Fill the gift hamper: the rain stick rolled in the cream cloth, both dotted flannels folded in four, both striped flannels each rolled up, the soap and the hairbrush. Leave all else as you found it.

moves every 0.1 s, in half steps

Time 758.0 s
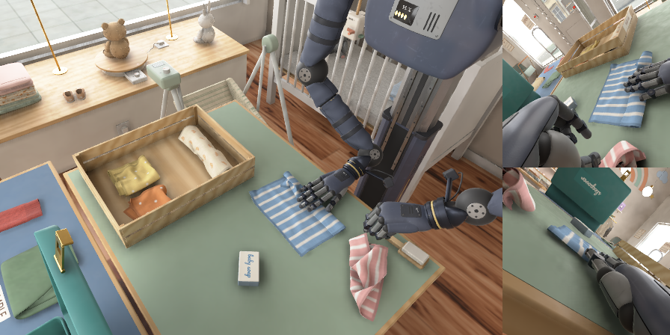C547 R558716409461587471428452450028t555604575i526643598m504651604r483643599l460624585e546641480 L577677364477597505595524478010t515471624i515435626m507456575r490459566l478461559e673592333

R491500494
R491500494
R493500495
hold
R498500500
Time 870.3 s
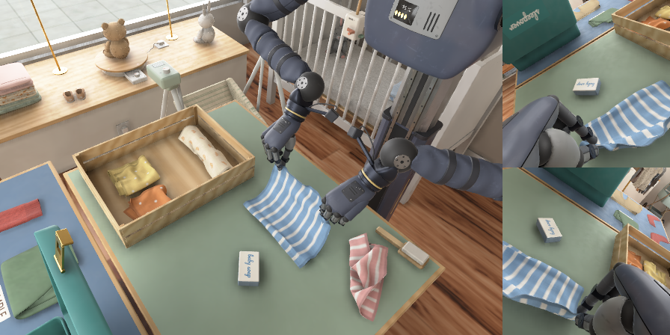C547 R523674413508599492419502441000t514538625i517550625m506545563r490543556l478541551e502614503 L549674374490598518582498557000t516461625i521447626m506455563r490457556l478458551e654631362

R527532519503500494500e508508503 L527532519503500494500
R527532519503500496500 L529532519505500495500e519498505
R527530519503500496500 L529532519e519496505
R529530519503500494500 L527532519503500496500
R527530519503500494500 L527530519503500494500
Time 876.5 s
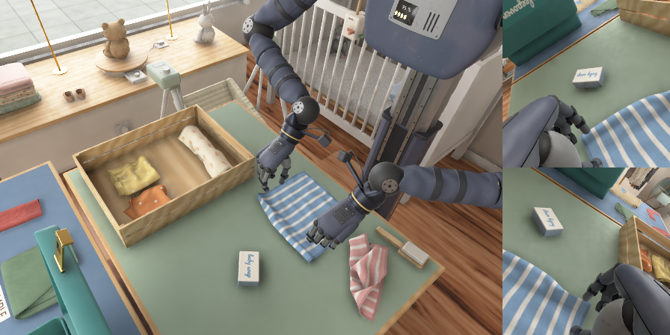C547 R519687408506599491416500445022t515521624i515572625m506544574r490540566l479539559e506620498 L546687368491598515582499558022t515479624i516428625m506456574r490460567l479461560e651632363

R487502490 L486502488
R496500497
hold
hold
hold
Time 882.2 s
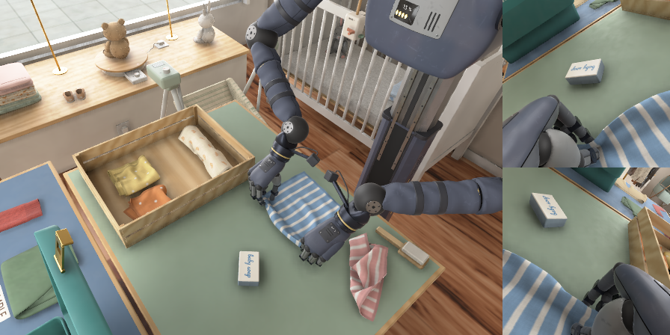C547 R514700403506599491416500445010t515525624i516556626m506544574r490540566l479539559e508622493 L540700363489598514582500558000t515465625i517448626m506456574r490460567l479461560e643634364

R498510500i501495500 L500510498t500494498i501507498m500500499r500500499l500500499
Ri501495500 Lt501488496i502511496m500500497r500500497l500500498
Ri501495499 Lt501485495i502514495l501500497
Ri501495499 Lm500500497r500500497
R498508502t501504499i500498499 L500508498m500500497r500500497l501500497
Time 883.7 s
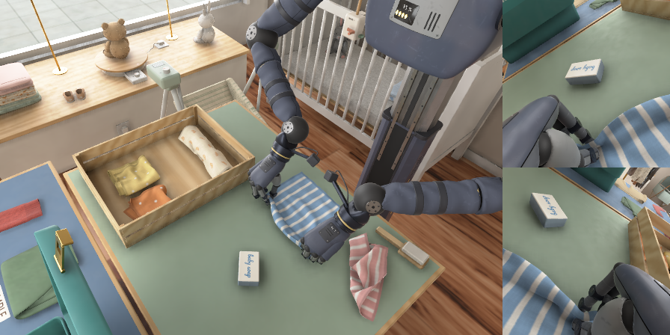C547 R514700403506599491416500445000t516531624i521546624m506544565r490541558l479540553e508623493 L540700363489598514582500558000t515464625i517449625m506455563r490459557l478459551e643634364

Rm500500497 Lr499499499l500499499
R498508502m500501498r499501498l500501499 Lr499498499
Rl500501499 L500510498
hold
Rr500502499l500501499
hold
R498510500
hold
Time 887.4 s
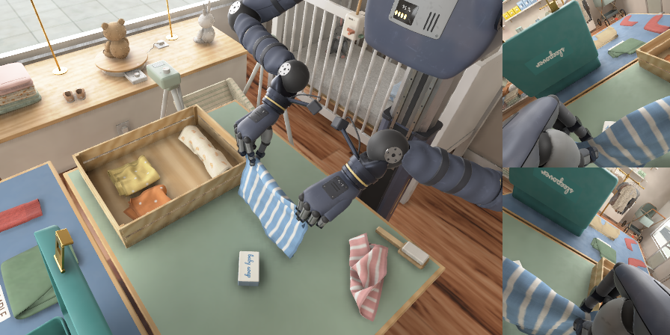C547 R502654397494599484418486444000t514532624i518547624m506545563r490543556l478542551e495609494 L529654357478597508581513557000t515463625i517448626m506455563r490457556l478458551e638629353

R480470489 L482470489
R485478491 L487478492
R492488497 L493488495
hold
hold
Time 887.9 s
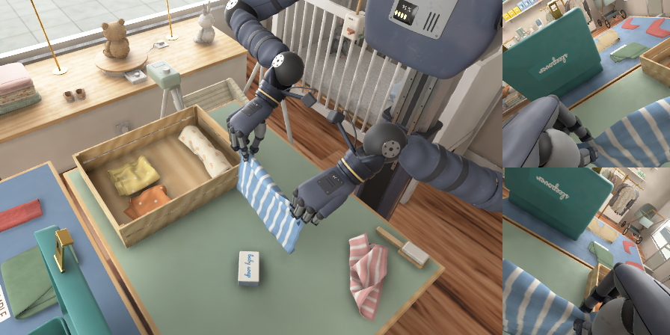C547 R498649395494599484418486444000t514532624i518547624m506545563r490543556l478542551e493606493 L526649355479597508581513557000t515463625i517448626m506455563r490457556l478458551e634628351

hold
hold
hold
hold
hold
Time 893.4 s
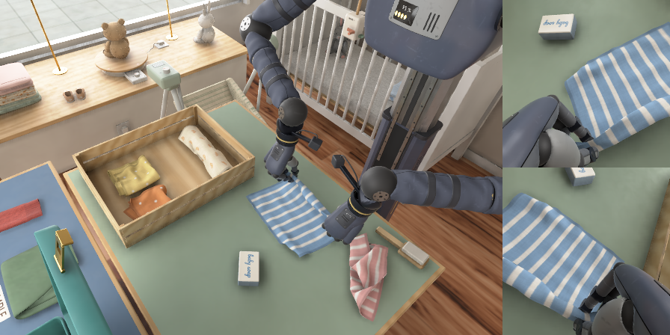C547 R532692417544588518427547450000t514531624i518546624m506545563r490543556l478542551e504618496 L560692377527587542573453550000t515463625i517449626m506455563r490457556l478458551e645632359

hold
hold
hold
R500502500502500498500 L500502500502500498500
R502504500503500496500 L502504500503500494500
R500506500505500493500 L502506500505500493500
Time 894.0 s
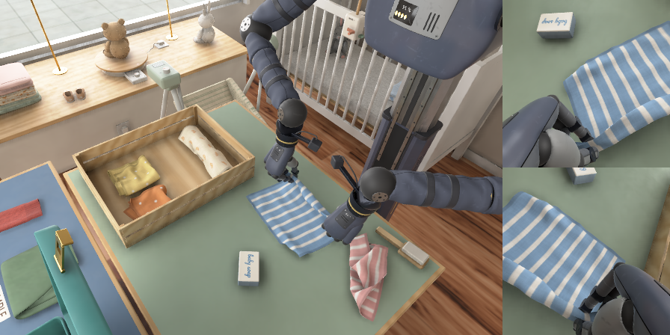C547 R532692417544588519427548451000t514531624i518546624m506545563r490543556l478542551e504619495 L560692377527586543572452550000t515463625i517449626m506455563r490457556l478458551e644632359

R500508502506500491500 L500508500505500493500
R500510500506500491500 L500510498506500491500
R500512500508500489500e494496485 L500512500508500489500
R498512500508500489500 L500512500508500487500
R498512500508500489500 L498512500508500487500
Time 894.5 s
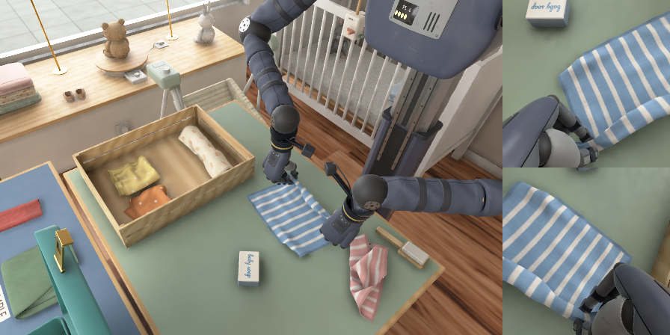C547 R532695417552582525432557454000t514531624i518546624m506545563r490543556l478542551e503618492 L560695378536580548567442546000t515463625i517449626m506455563r490457556l478458551e640632359

R498512498508500489500 L496512497508500489500
R496510497508500489500 L496512497508500489500
R494508497508500489500 L496510497506500489500
R494508497506500489500 L496508497506500491500
R497508495505500493500 L496506497505500493500
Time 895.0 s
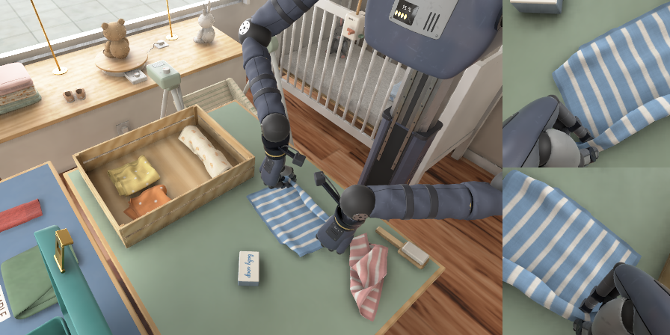C547 R531697417560574530439567458000t514531624i518546624m506545563r490543556l478542551e503619488 L560697377543572554561433542000t515463625i517449626m506455563r490457556l478458551e634633359

R498506498503500496500 L496504497
R498502500502500498500 L498502498502500498500
hold
L500500500
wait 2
R498500498 L498500500
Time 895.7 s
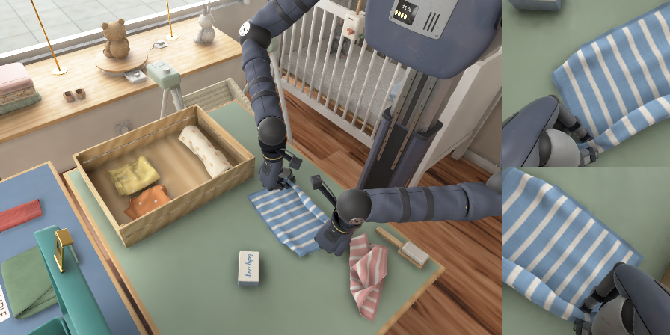C547 R531698417562572532440569460000t514531624i518546624m506545563r490543556l478542551e503619487 L559698377545571555560431541000t515463625i517449626m506455563r490457556l478458551e632633359

R496500497
R495500495 L496500497
R495500495
R496500497
hold
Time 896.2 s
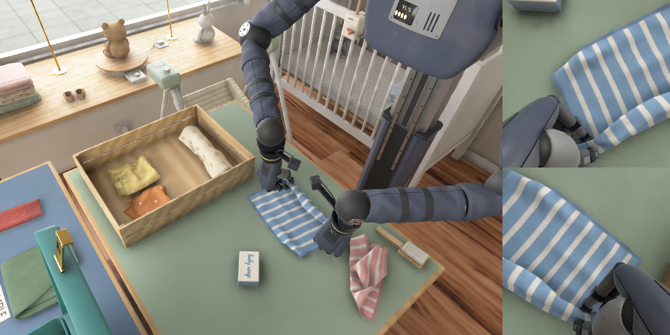C547 R530698416562572532440569460000t514531624i518546624m506545563r490543556l478542551e503619486 L559698377545571555560431541000t515463625i517449626m506455563r490457556l478458551e631632359

hold
R500498500t502514496i502489495m500500501r500499501l500499501 L500498500t501486495i502514494m500500501r500500501l500500501
R500496500t502507498i500501499m500499505r500498503l501498503 Lt500495498i500503498m500501505r500502503
R500496500t501500499i498514501m500500506r500499505l501498506 L500496500t500505499i499491500m500502508r500502505l501502505
R502496502t501496500i498518501m500498508r500499506 L502496500t500509500i498487500m500500506r500502508l501503507
Rt501494501i498518501m500500507l500499503 L502496500t500510501i498486500m500500503l501502506
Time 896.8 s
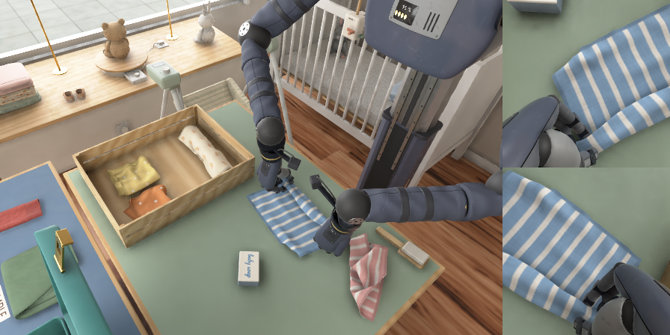C547 R530697416562572531440569460004t515532623i516558625m506544570r490542561l479540556e503619487 L559697377545571555560431541002t515467624i516442625m506457570r490460561l479460555e632632359

R502496500t500496501i499509501m500499504l500500502 L502496502t500506500i499492500m500500502r500500504
R502496500i499502500m500501502r500500502l500500502 L502496502t500502500i500498500m500500502r500500502l500500502
Ri500499500m500500501r500500502 Lm500500502
R500498500r500500502l500500502 L502498500m500500502
Lt500499500m500500502
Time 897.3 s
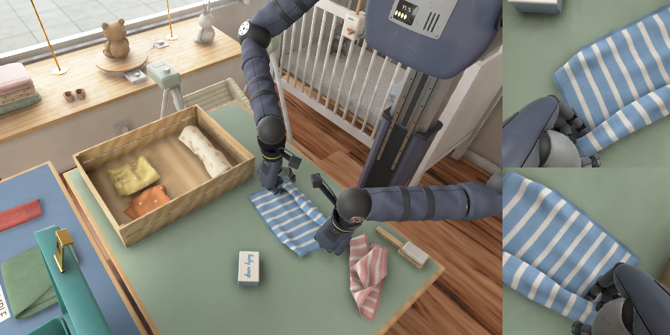C547 R530697416562572531440569460012t515528624i515566625m506543574r490541565l478540559e503619487 L559697377545571555560431541012t515472624i515435625m506456573r490460566l478461559e632632359

Rr500499501l501500501
Rr500499501
Rt500496500i499504500 Lt500505500i500495500
Rt500495500i499505500 L498500498t500506500i500494500
R498498500i500505500 L496498497
R494494497 L492494497
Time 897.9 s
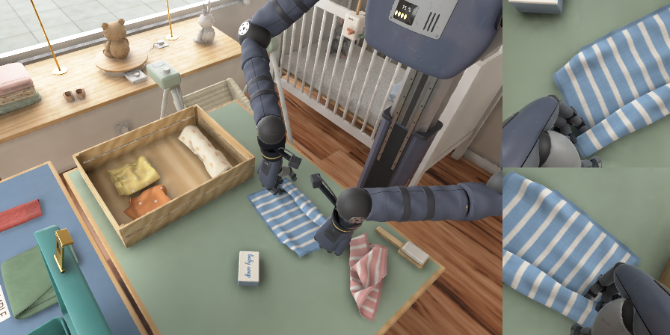C547 R530696416562572532440569460018t515523625i515570625m506543575r490540566l479540560e503618487 L559696377545571555560431541019t515477624i515429625m506456574r490460566l478461559e632632359

R493490495i500501500 L491492494
R491488492 L489488492
R489484492498500502500 L487484492498500502500
R489476492493500507500 L485476493496500510500
R487466494490500513500 L485468495493502517500
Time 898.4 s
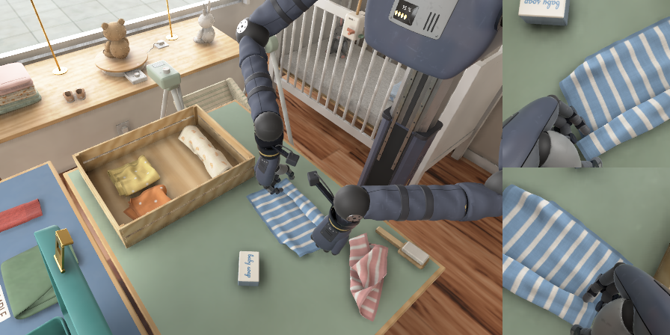C547 R528693414561573531439568459019t515523624i515571625m506543575r490540566l479540560e501617487 L556693375544572554560432541020t515477624i515429625m506456574r490460566l478461559e630632358

R487460496485498520500 L483464495490502525500
R487460496482498525500 L480464497487504528500
R485470495482500525500 L478470496487504530500
R483480493482500525500 L476478496487504530500e525496494
R481490491482500523500 L472490497487502528500
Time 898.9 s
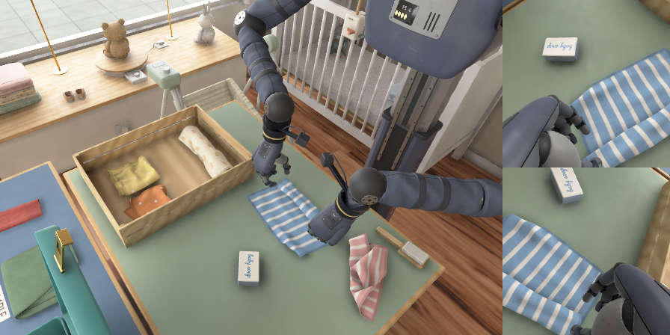C547 R523684412543589517427545449020t515523624i515571625m506543575r490540566l479540560e499614493 L549685373524587544577455546020t515477624i515429625m506456574r490460566l478461559e637631356

R481496491482500523500e500498514 L470496495488502526500
R479500491484500524500 L470500497490502527500
R475502490484502524500 L468502497490502527500
R475504490484502522500 L466504496488502526500
R475506490484502522500 L464506498488502524500
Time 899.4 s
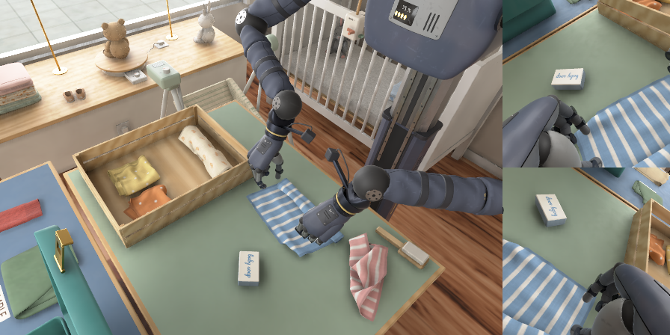C547 R516685408523597503420520444020t515523624i515571625m506543575r490540566l479540560e500615497 L540685371503594533586480548020t515477624i515429625m506456574r490460566l478461559e640632359

R475508492486504522500 L464510498490502523500
R477510492487504520500 L466510496490502523500
R481510493489502516500 L474508498493502519500
R485508493492502513500 L482506499494500513500
L490504498
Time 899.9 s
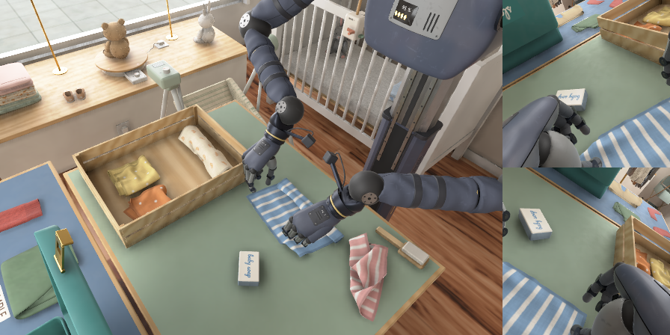C547 R510687406508599492417502445020t515523624i515571625m506543575r490540566l479540560e503617499 L532687371488596526588498547020t515477624i515429625m506456574r490460566l478461559e640634363

hold
hold
L500500500
R500500500
R498506500 L500504502
R496512499 L498510502
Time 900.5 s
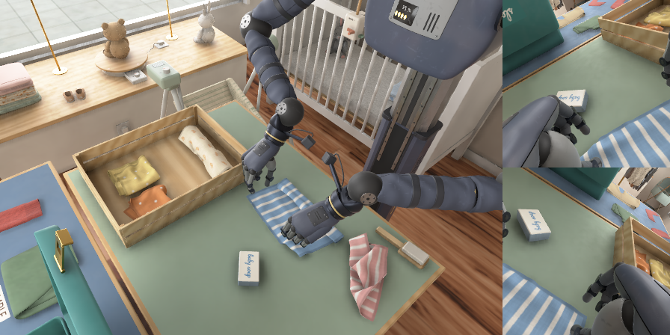C547 R509688406506599491416500445020t515523624i515571625m506543575r490540566l479540560e504618499 L531688371486596525588500547020t515477624i515429625m506456574r490460566l478461559e639634363

R496518497 L494518501
R494520497 L492522499
R494524497e501502492 L492522499
R494524497 L494520499
R494518497 L494518501
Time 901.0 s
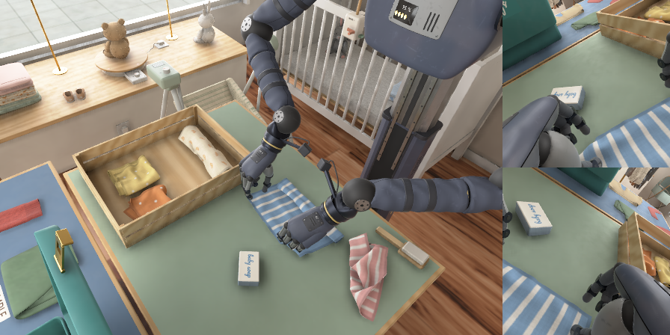C547 R508694405506599491416500445020t515523624i515571625m506543575r490540566l479540560e504619497 L529694370486596525588500547020t515477624i515429625m506456574r490460566l478461559e637635365

R496512497 L496512501
R498506500 L498506502
L500502500
hold
hold
R500504500 L500502500
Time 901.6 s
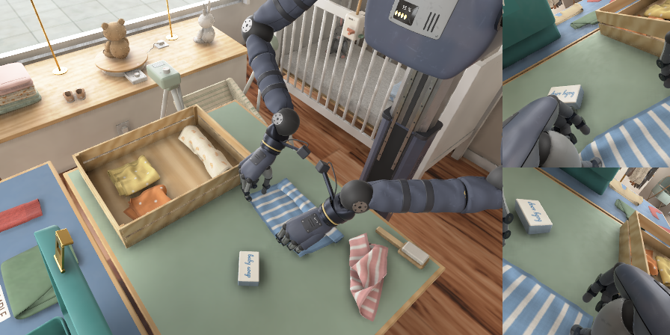C547 R507695405506599491416500445020t515523624i515571625m506543575r490540566l479540560e505619496 L528695371486596525588500547020t515477624i515429625m506456574r490460566l478461559e636635365

R500506500 L500506500
R500510500 L500510500
R500512500 L500512500
R502514500 L500514500
R502514500 L500514500
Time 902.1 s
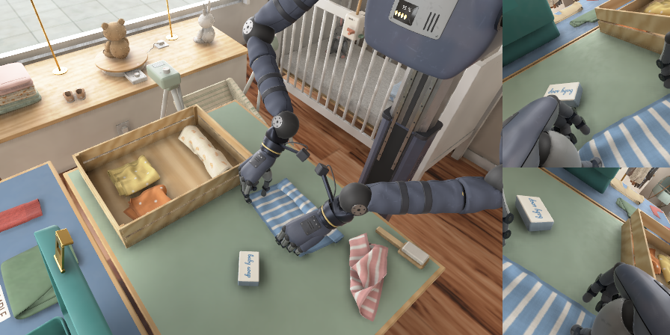C547 R507697404506599491416500445020t515523624i515571625m506543575r490540566l479540560e506620496 L528697371486596525588500547020t515477624i515429625m506456574r490460566l478461559e636636366

R500512500 L500512500
R500508500 L500508500
hold
hold
hold
R500502500 L500502502
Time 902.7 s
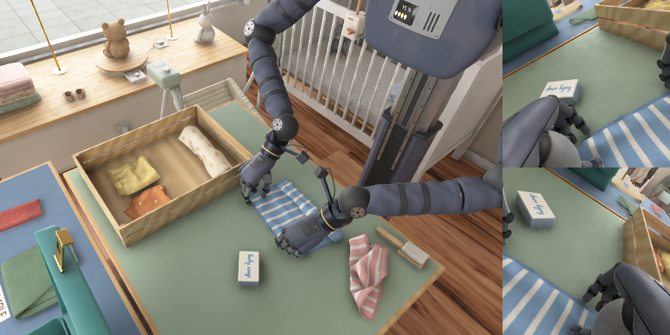C547 R507699405506599491416500445020t515523624i515571625m506543575r490540566l479540560e507621496 L528700370486596525588500547020t515477624i515429625m506456574r490460566l478461559e635636366

R500506498 L500506502
R500510498 L500508502
R500510500 L500510502
R500512500t501500500
hold
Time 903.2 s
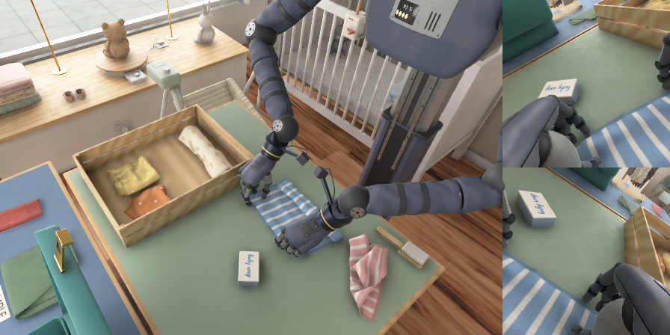C547 R508700404506599491416500445020t514523624i515571625m506543575r490540566l479540560e507621495 L528700371486596525588500547019t514477624i515429625m506456574r490460566l478461559e635636367

R500510500 Lt501501501
Rt502500500
hold
R500508502
Rt503500501 Lt502500500
hold
Lt502501500
hold
Rt503499500
Rt501505500i500495500 Lt501496500i500505500
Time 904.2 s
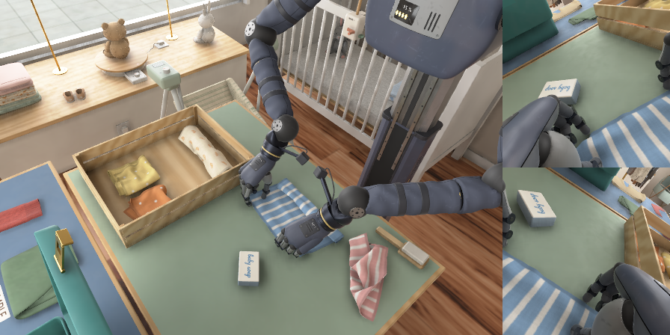C547 R508700404506599491417500445019t515523624i515571625m506543575r490540566l479540560e507621495 L528700371487596525588500547020t515478624i515429625m506456574r490460566l478461559e635636366

hold
R500510500t500505500i500495500 Li500505500
Rt500506500i500494500 L500510502t500496500i500505500
Ri500494500 Lt500496500i500505500
Rt500506500i500494500 L498512500i500505500
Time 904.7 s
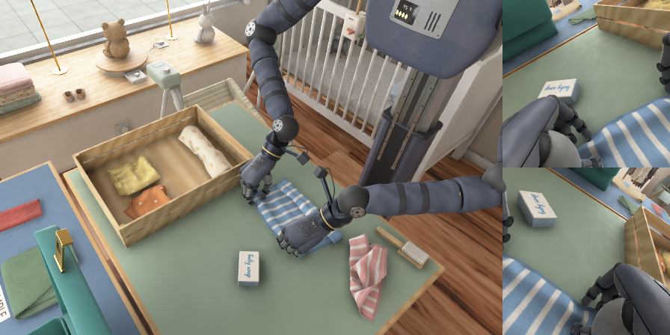C547 R508700404507599491417500445013t515526625i515564626m506543574r490540566l479540560e507621495 L528700371486596525588500547013t515475624i515436626m506456574r490460566l478461559e635636367

Rt501507500i501494500 Lt500496500i500505500
R496510501t501507499i501494500 Lt500495500i500505500
Rt501503499i501494500 Li501506500
Ri501494500 Lt500494500i501506500
Ri501494500 Lt500493500i501506500
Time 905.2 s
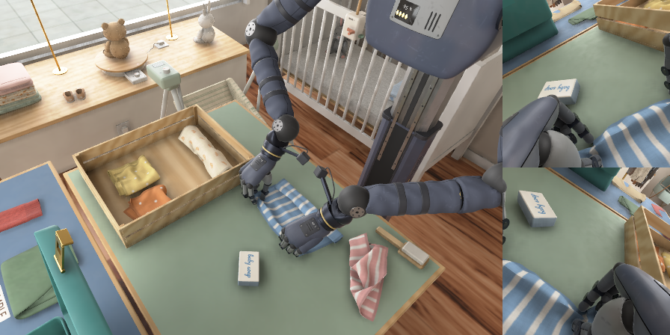C547 R508700404506599491417500445005t515529625i516555626m506543575r490540566l479540560e507621495 L528700371487596526588500547009t515474625i516444626m506456574r490460566l478461559e635636367

Ri501493499 Lt500492499i501506499
Ri501493498 L500512500t500491499i501506498
R498510500t500505499m500500499 Lt500491499i501505498
Rt500509498i501493497m500500497r500500497l500500498 Li500502500
Rt500512497i501491496 Lt500492499
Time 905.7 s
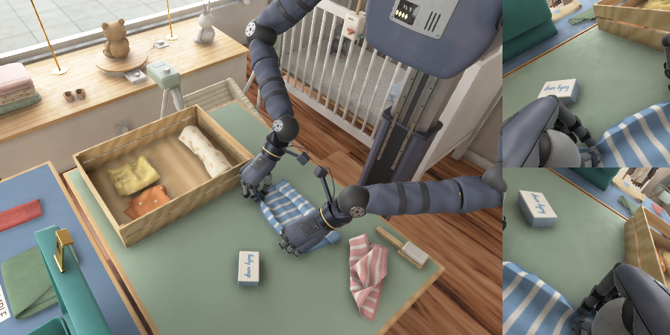C547 R508700404506599491417500445000t516532624i518547624m506543573r490540565l479540559e507622495 L528700371486596526588500547000t516468625i517451624m506456574r490460566l478461559e635636367

Rm500500497r500500497l501500497 Lt499492499
Rm500500497r500500497 Li500502499
Rm500500497r500500497l501500498 Lt499492499
Rm500500497r500500497l500500498 Lt499495499i500501500
Rm500500497r500500497l500500498 Lt500491497i501505498m500500499r500500499l501500499
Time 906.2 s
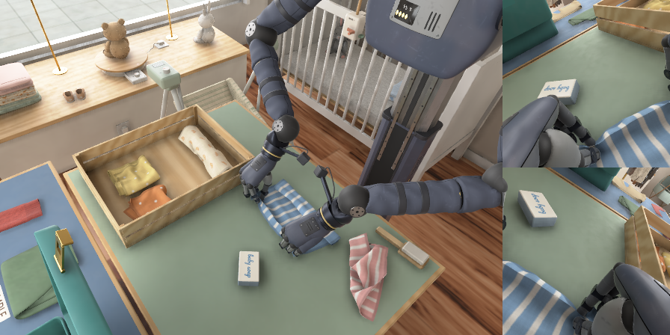C547 R508700404506599491417500445000t516533624i517547624m506544568r490540561l479540555e507622495 L528700371486596526588500547000t516465625i517450625m506456574r490460566l478461559e635636367

R496510501m500500497l500500498 Lt500486495i502510496m500500497r500500497l501500497
Rm500500497r500501497l500501498 Lt500485495i502511496
Rm500500497l500501498 L498512498m500500497r500500497l501500497
Rm500501498l500501498 Lm500500497r500500497l501499497
Rm500501498r499501499 Lt500484495i502511495m500500497
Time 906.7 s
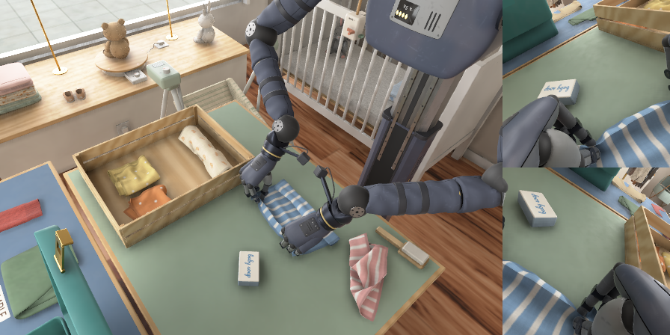C547 R508700404506599491417500445000t516533624i517547624m506544564r491541557l479541552e507622495 L528700371486596525588500547000t516465625i517451625m506456570r490460562l479461555e635636367

Rm500501499l500501499 L500514498m500500497r500500497l500500498
Rr499502499 Lm500500497r500499497l500500498
L500512498i501512495m500500497
Lm500500497r500499498l500499498
Lm500500497r500499498
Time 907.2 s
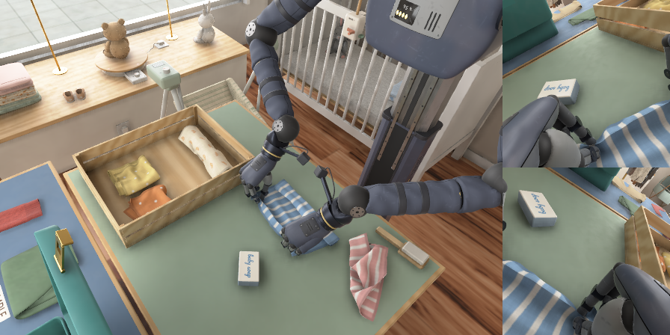C547 R508700404506599491417500445000t515533624i517547624m506545563r490543556l478542551e507622495 L528700371486596526588500547000t517464625i518450625m507456565r490459558l479460552e635636367

Lm500499498l500499499
Lr500499499l500499499
L498514498r500499499
hold
Lr499499499l500499500
L500512498
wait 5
R496506501t501513497i502489496 L500510498t500482494i502515493
R496502501t501513496 L500506498t500481494i502516493
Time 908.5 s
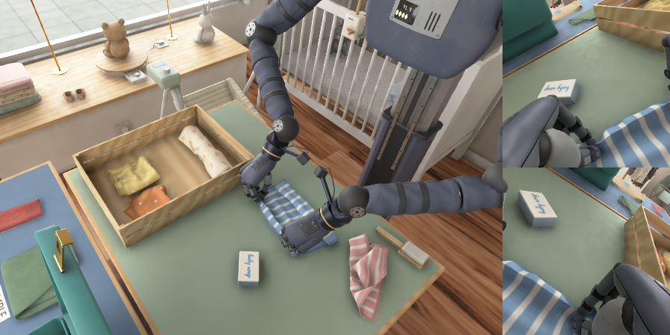C547 R508700404506599491417500445000t516533624i517547624m506545563r490543556l478542551e507622495 L528700371486596525588500547000t517464625i518450625m507455563r490457556l478458551e635636367

R498498502t501514496i502488495 L500500498
R500492502502500502500t501516496i502486494 L502494498
R504484501t501516495 L504488501
R506478503t500517495i500486493 L508482503t500487495i502512495
R509476506i501485493 L511478506t500491497i501509497
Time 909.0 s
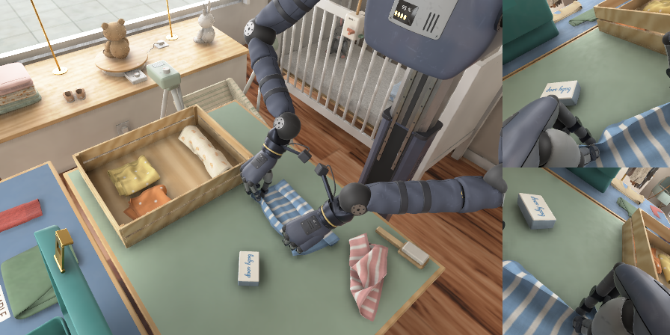C547 R508697405505599492416500445000t516534624i519547624m506545563r490543556l478542551e507621496 L529698372486596525588500547000t516463625i517450625m507455563r490457556l478458551e636636367

R511476508500500502500 L513476508500500502500m500500501r500500501l501501501
R516478511499500504500 L518476511
R522478514497500504500 L524478514497500504500
R526480514497500504500 L526480516497500506500m500500501r500500501
R526482514497500506500 L528482517497500506500
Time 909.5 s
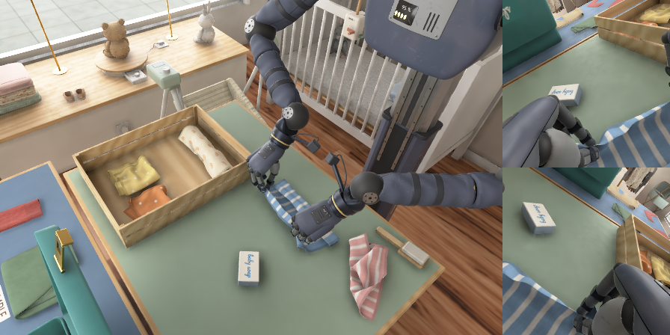C547 R513691408503599490417497445000t515534624i517548625m506545563r490543556l478542551e507621500 L534692375484596524588503547000t516464625i517450625m506455564r490458557l478459552e643636368

R528484517497500508500e506502513 L530484517497500506500l500500501
R529486519495500507500e508502515 L531486519495500507500
R529488519494500509500e512504516 L533488522494500509500
R531492519494500509500 L535490522494500509500
R531496519494500509500 L533496522494500509500
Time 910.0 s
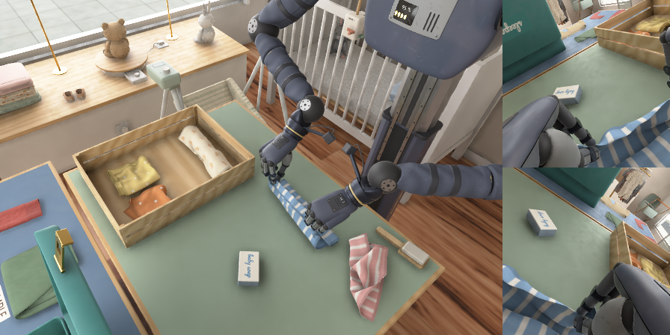C547 R519688412496599486417489445000t515534624i517548625m506545563r490543556l478542551e510622504 L541688379478595520588510547000t516464625i517450625m506455565r490458558l478459553e655635373

R532500517494500509500 L533502522494500509500
R530506517494500509500 L531506521494500511500
R530508517492500509500 L531508519494500511500
R528510517494500509500 L529510519494500509500
R526512516497500508500 L527510519495500505500
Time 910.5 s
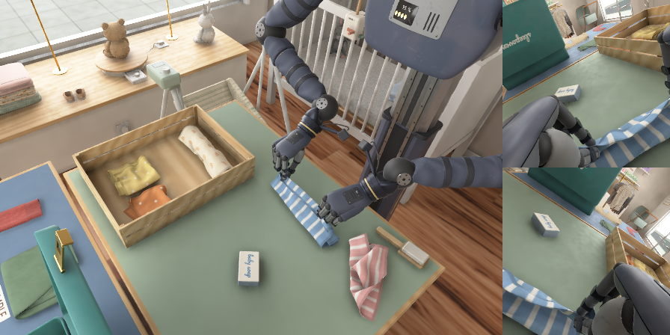C547 R528689417487597480419478446000t515534624i517548624m506545563r490543556l478542551e516625508 L550689385468594515586522546000t516464625i517450625m506455565r490458558l478459553e665634383

R522512514497500504500 L524512514497500504500t500489497
R518512511e508504501 L520512511
R516514511 L518514511
R515514509 L518514511
R515514509 L516514511
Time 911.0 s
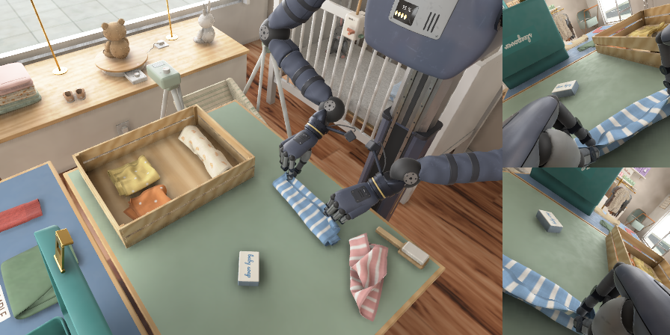C547 R532692420485597479419476447000t515534624i517548624m506545563r490543556l478542551e519626509 L555692388467593514586524546000t516464625i517450625m506455565r490458558l478459553e670633389

R513514508502500498500 L515514509500500498500
R511516508 L511514508503500496500
R509514506503500496500 L509514506
R506510503 L506512503503500496500e501500494
R502508502 L504508503e499500492
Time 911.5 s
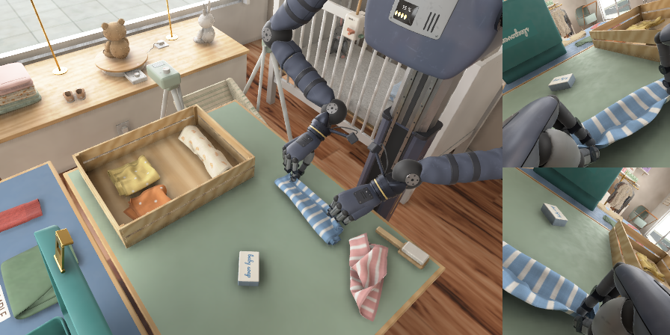C547 R535695422487597481418479446000t515534624i517548624m506545563r490543556l478542551e520627509 L559696390469594515586521546000t516464625i517450625m506455565r490458558l478459553e671632390

R502504502500500498500
R500502500
hold
hold
hold
R502500500 L502502500
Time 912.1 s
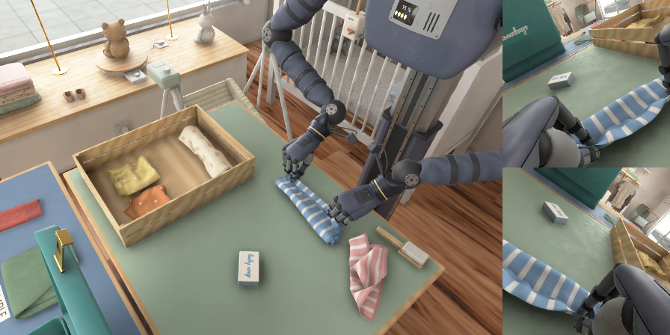C547 R535696422488597481418479446000t515534624i517548624m506545563r490543556l478542551e521627509 L559696391469594515586521546000t516464625i517450625m506455565r490458558l478459553e671632389

R504500503502500498500 L504502501500500498500
R506502503503500496500 L506504503503500496500
R506504503503500496500 L507504505503500496500
R506506503503500496500 L509504506503500494500
R508504503503500494500 L509504506503500494500
